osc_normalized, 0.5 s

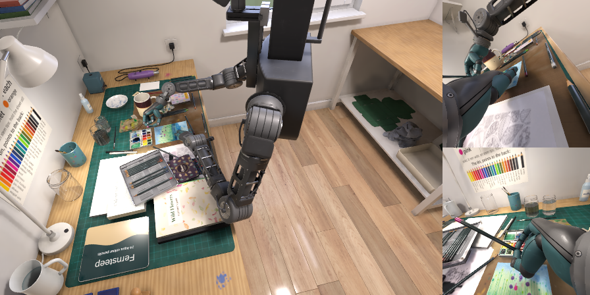R 613 -14 810, -23 67 -70, 94 33 0, 0, tips 17 38 105, 19 53 108, 7 45 63, -10 43 56. L 424 -3 726, 19 -18 -97, -71 66 -26, 21, tips 55 -104 75, 24 -134 108, 5 -146 109, -15 -135 107. Base. Camera 23 804 1678, 18 -64 -75, -98 -22 -5

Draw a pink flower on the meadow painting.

[-0.121, -0.086, -0.202, -0.003, 0.014, -0.012, 1.00, 0.000, 0.000, 0.000, 0.000, 0.000, 0.000, 0.000, 0.000, 0.000, 0.000, 0.000, 0.000, 0.000, 0.000, 0.000, 0.000, 0.000, 0.000, 0.87, 0.000, 0.000, 0.000, 0.000, 0.000, 0.000, 0.000, 0.000, 0.000, 0.000, 0.000, 0.000, 0.000, 0.000, 0.000]
